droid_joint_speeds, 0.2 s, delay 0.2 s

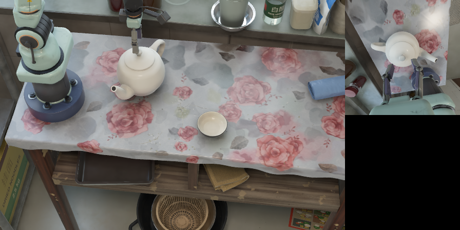R joints 1 6 21 134 3 41 18, 244 80 189, 0 0 -100, 0 -100 0, 44. Camera 475 -889 1259, -8 57 -82, 99 12 -2

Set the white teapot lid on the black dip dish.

[-0.03, 0.18, 0.00, 0.06, 0.06, -0.23, 0.00, 0.52]
